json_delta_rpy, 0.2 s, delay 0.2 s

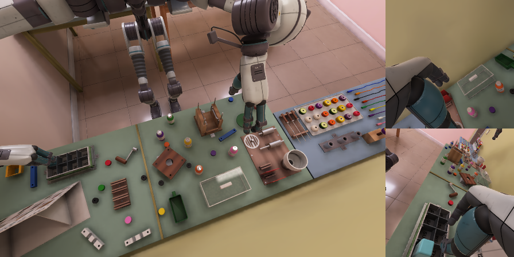R 645 -486 118, 0 1 -100, 11 99 1, 19, tips 21 31 153, 22 86 155, 9 54 91. L 723 238 301, 0 0 -100, -100 0 0, 119, tips 22 14 152, 30 -130 154, 6 -130 154. Base. Camera 957 14 767, -41 12 -91, 27 96 0

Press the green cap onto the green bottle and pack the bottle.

{"right": {"position": {"x": 21.7, "y": 26.7, "z": 0.4}, "rotation": {"roll": 0.3, "pitch": 0.2, "yaw": -8.0}}}
